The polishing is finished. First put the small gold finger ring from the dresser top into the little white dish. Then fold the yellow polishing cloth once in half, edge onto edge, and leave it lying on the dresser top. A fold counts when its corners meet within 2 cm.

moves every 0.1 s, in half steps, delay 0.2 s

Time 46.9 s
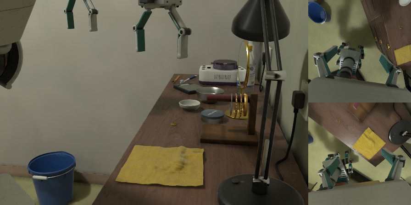C517 R501532455500600500565500424144e450470388 L435523537500600500566500425144e365473581

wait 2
R501500496
R501502491503504501500
R500504483503506501500
R500508477505510502500
R500510470506512504500
R499514466508514506500
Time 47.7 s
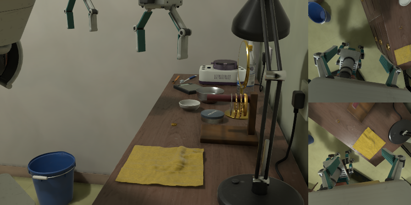C517 R501533454500600501564501423144e450471387 L435523537500600500566500424144e365473581

R497518461508514506500
R496524459511516507500
R494528458511518509500
R493534460512518511500e491554450
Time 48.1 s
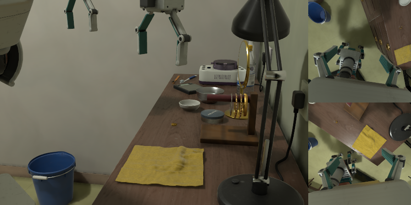C517 R501535449497600505558506419144e448475381 L435523537500600500566500424144e365473581

R490540465513518513500e496560451
R486546473513516514500e498568452
R483550481514516516500e502572457
R480554490514514516500e506578462
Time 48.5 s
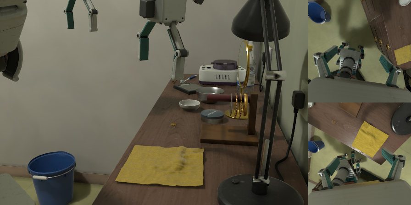C517 R499540442493599513549515414144e447484372 L435523537500600500566500424144e365473581

R477558501515510518500e510582467
R475560513515508518500e515586476
R471558525515504520500e522590484
R469558538513500519500e527588493
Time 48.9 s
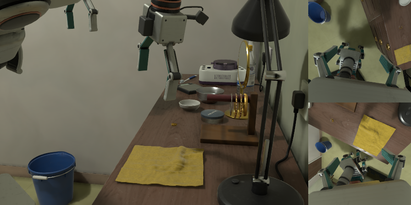C517 R497549440486596523540527412144e447497365 L435523537500600500566500425144e364473581

R470554548512496517500e535586505
R473554556509490514500e544584517
R481550562508482510500e552588527
R492548568506474504500
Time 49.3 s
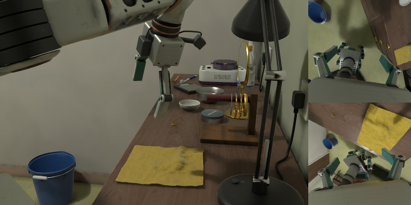C517 R492558445476592531535538415144e451511363 L435523537500600500566500424144e365473581

R500542574503468497500
R506538578501462491500e570560567
R509530581499460485500e570548580
R512522585496458482500e567532585
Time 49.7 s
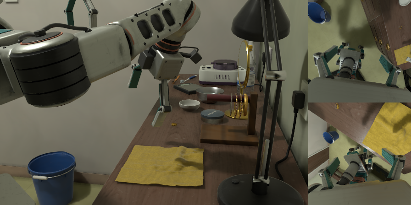C517 R490566456469590531544543421144e461525369 L435523537500600500566500425144e365473581

R515514586495458479500e565518592
R516506583492458477500e562506595
R517496579492460475500e555498593
R517490574491462474500e547486587
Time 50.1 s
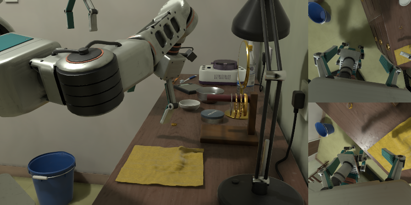C517 R491571469470593522565537433144e472532383 L435523537500600500566500424144e364473581

R515484569491466474500e539478582
R515482562491470474500e532474576
R515478556490472476500e526470569
R514478548490476476500e522468562
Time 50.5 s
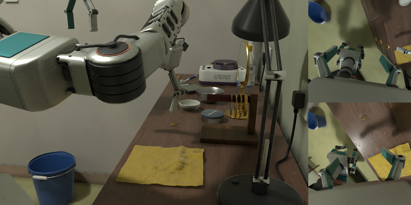C517 R494570482480597512583523449144e481530398 L435523537500600500566500424144e365473581

R512478542490480478500e516470552
R510478535493484481500e511474543
R510482528495486485500e508478535
R507486521496490489500e505482526
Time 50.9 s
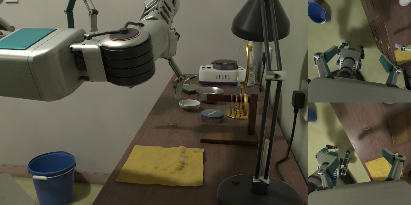C517 R496566490492600503591509461144e485525409 L435523537500600500566500424144e365473581

R505492513497492492500
R503494508498496494500
hold
hold
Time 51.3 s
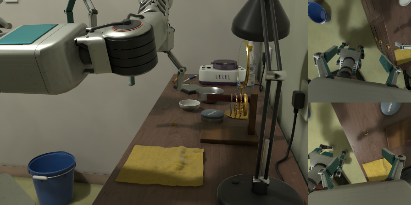C517 R498564494499600500594501467144e486522414 L435523537500600500566500424144e365473581

hold
R511506507500500500473
R524516513500500500460
R545536527500500500460
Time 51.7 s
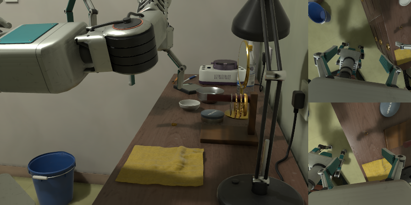C517 R498563495500600500595500467144e486522415 L435523537500600500566500425144e365473581

R562556538500500500460
R567578540500500500460
R561590536500500500460
R545582525502500499472
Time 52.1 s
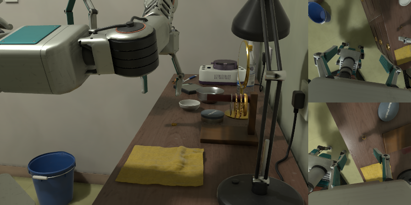C517 R504568498500600500595500467089e487524419 L435523537500600500566500425144e364473581

R529562517
R514536510
hold
hold
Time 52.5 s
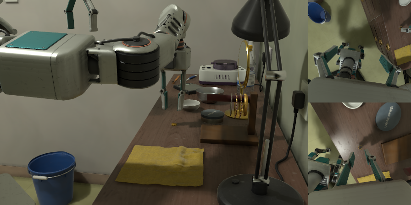C517 R512581503499600500595501467038e487532425 L435523537500600500566500424144e365473581

hold
hold
R502510499
R502520499
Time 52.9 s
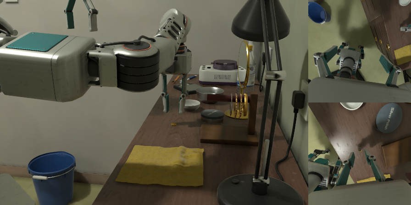C517 R513583504500600500595500468038e487534425 L435523537500600500566500425144e364473581

R502538499
R502550499
R502550499
R502544499
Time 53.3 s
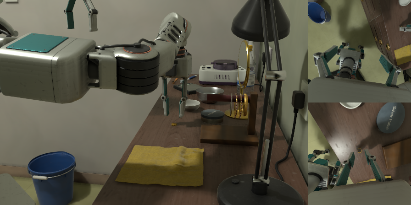C517 R513587504500600500595500467038e487535425 L435523537500600500566500425144e364473581

R502534499
R500526500
R500516500
hold
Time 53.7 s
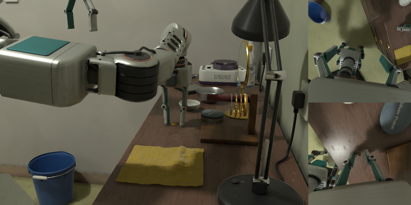C517 R513594504500600500595500467038e487539424 L435523537500600500566500424144e364473581

hold
hold
hold
hold
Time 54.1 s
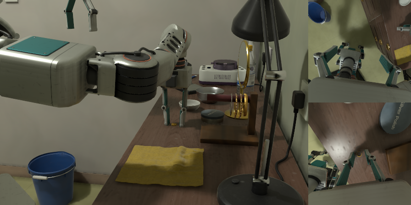C517 R513594504500600500595500467038e487540424 L435523537500600500566500425144e365473581

R500510500500500500490
R500510500500500500490
R500510500500500500490
R500510500500500500490
R500508500500500500490
R500508500500500500490
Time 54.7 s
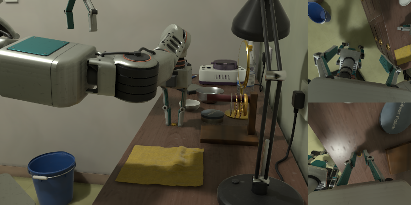C517 R513594504500600500595500467029e487540424 L435523537500600500566500424144e365473581

R500510500500500500490
R500508500500500500496
hold
hold
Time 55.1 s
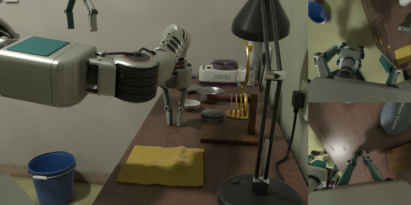C517 R513595504500600500595500467019e487540424 L435523537500600500566500424144e365473581

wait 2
R500496500
R500482500
R501452504
R506424513
R517424543
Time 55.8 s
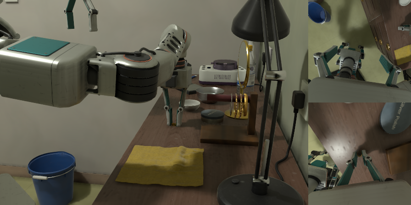C517 R513594504500600500595500467019e487540424 L435524537500600500566500425144e365473581

R532444576
R542472604
R549486617e491496640
R551494622
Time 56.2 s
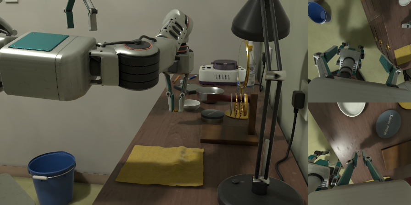C517 R516583509500600500595500467019e488533431 L435523537500600500566500425144e364473581

R551498622
R545504613
R542508602
R530514574
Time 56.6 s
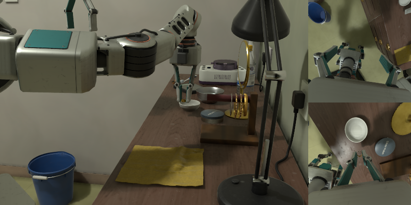C517 R524581529498600500594501467019e485532456 L435523537500600500566500424144e364473581

R519520549
R511520526
hold
hold
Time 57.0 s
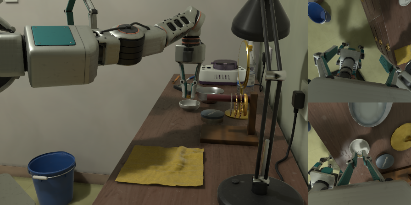C517 R529582542499600500594501467019e477529478 L435523537500600500566500424144e364473581

hold
hold
hold
hold
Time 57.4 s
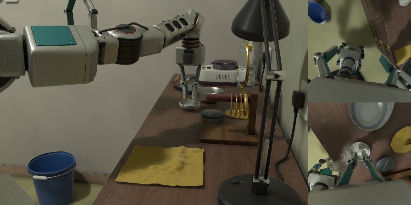C517 R530584544500600500595500467019e476529480 L435523537500600500566500425144e364473581

R502510499
R501520497
R500534500
R500540500
R500538500
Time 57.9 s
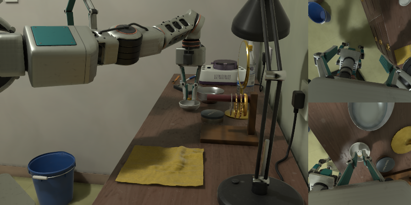C517 R530585544500600500594500467019e476529480 L435523537500600500566500425144e364473581

R500530500500500500510
R500518500500500500508
hold
hold
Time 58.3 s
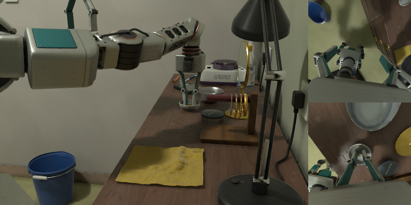C517 R530591544500600500595500467019e476533480 L435523537500600500566500425144e364473581

R500502500
hold
hold
hold
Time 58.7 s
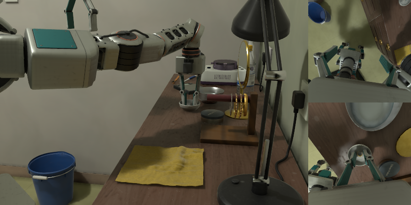C517 R530592544500600500595500467027e476533480 L435523537500600500566500424144e364473581

hold
hold
hold
hold
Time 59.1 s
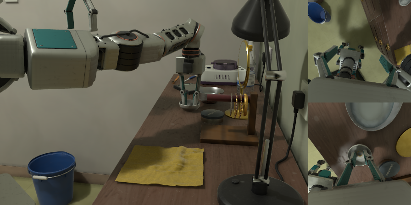C517 R530592544500600500595500467027e476533480 L435523537500600500566500424144e364473581

R500486500
R499470496
R492448482
R484436461
R474448431
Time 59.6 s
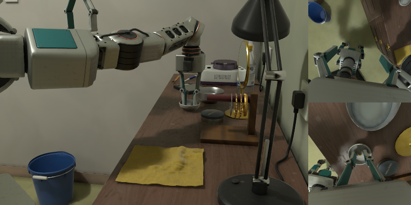C517 R530590544500600500595500467027e476532479 L435523537500600500566500424144e365473581

R463470405e552510357
R453492383
R447500370
R442502363499506504500
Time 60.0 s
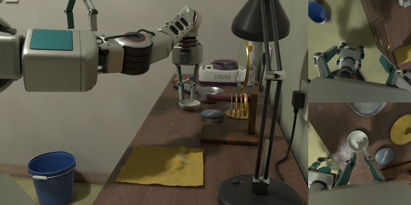C517 R526582533501600500595499467027e483533464 L435523537500600500566500425144e364473581

R442502361499512504500
R442502361499520504500
R442504363498526505503
R442502363497534503500
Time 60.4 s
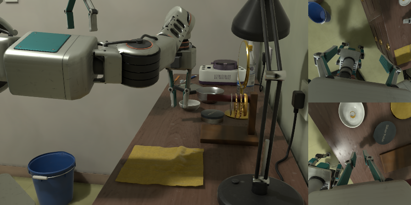C517 R517582511502600501593499464027e488534436 L435523537500600500566500424144e364473581

R442502363497542503503
R442502361499548503500
R442502361499554504500
R442502363499560504500
